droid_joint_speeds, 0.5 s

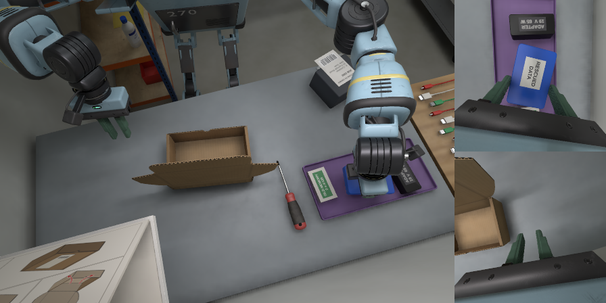R joints 145 47 -100 111 -89 82 -116, 536 -212 151, 33 0 -94, 1 -100 0, 24. L joints 129 27 -105 42 83 -91 100, 693 405 70, 3 34 -94, 100 -7 1, 77. Torso joints 352. Base. Camera 801 62 703, -32 -1 -95, 8 100 -4

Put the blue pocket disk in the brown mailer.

[0.00, 0.00, 0.00, 0.00, 0.00, 0.00, 0.00, 0.78, 0.22, 0.31, 0.03, 1.14, 0.01, -0.04, 0.13, 0.46, -0.001, 0.000, 0.000, 0.000]
